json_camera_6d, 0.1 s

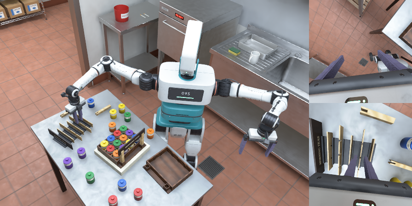R -509 115 1795, -4 72 70, 58 -55 60, 26. L 530 265 1426, -4 72 69, -99 -9 4, 128. Base. Camera 1406, 4 -72 -69
{"right": {"position": [-0.509, 0.115, 1.795], "rotation": [-0.813, -0.428, 0.395, 0.581, -0.551, 0.600], "gripper": 0.026}, "left": {"position": [0.530, 0.265, 1.426], "rotation": [-0.093, 0.685, -0.722, -0.995, -0.093, 0.041], "gripper": 0.128}, "base": [0.000, 0.000, 0.000]}

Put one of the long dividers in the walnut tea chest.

{"right": {"position": [-0.509, 0.118, 1.798], "rotation": [-0.813, -0.428, 0.395, 0.581, -0.550, 0.600], "gripper": 0.026}, "left": {"position": [0.530, 0.265, 1.426], "rotation": [-0.093, 0.685, -0.722, -0.995, -0.093, 0.041], "gripper": 0.128}, "base": [0.000, 0.000, 0.000]}
